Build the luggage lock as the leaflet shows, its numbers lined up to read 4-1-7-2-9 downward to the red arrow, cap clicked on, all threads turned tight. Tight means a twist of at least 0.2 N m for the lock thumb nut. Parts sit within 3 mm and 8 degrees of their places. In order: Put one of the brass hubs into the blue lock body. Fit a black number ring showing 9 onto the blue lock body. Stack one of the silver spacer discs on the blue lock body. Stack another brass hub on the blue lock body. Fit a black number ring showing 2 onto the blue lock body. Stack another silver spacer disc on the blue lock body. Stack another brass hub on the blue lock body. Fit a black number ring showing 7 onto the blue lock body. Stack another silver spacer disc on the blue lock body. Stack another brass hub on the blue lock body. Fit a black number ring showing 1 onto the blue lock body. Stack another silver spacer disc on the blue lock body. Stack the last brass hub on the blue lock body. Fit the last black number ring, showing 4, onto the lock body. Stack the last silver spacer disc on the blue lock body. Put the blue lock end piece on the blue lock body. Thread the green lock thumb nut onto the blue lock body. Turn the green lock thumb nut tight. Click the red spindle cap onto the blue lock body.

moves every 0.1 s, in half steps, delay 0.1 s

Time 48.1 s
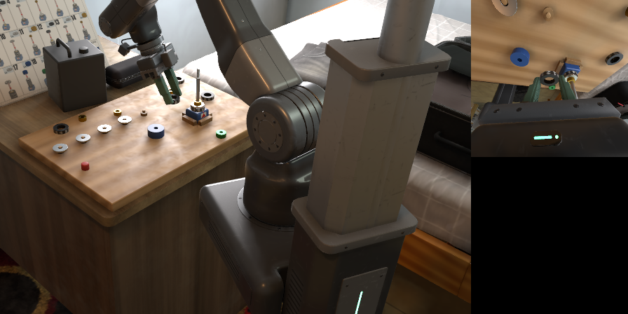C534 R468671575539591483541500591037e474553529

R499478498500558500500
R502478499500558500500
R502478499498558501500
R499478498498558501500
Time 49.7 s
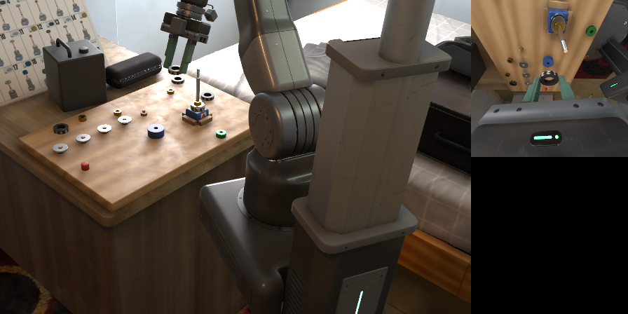C534 R468651575476590465582499443037e499538528

R509492507502556499500
R515496509502556499500
R518498512501558502500
R518500512501558502500
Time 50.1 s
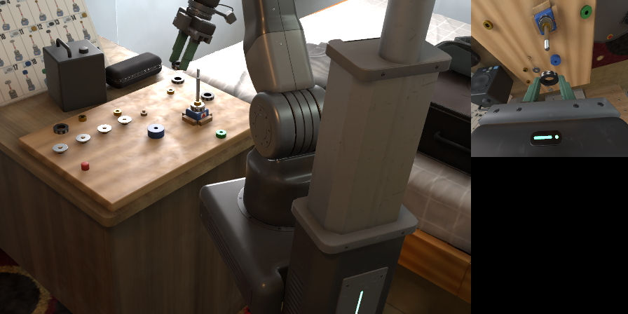C534 R470649577464591478550500414037e504533523

R518502512500558500500
R518502512499558498500
R519500514502558499500
R519500514502558499500
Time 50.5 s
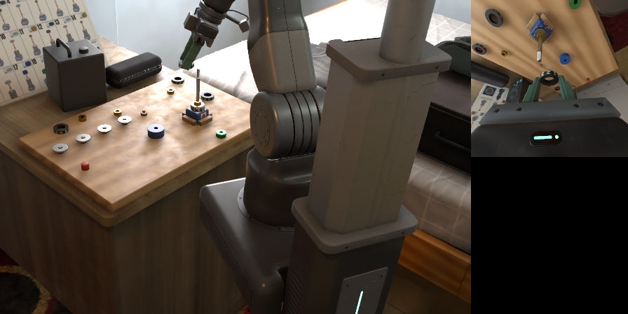C534 R474649580458591496509499400037e509530518

R518502512500558500500
R518502512500558500500
R518502512502556499500
R516500513502554499500
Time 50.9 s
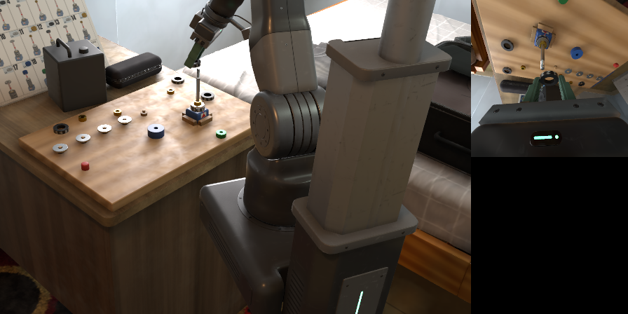C534 R478649583460590514466499406037e510527514

R513502510500546500500
R509502505500532500500
R505502502500518500500
R503500501500508500500
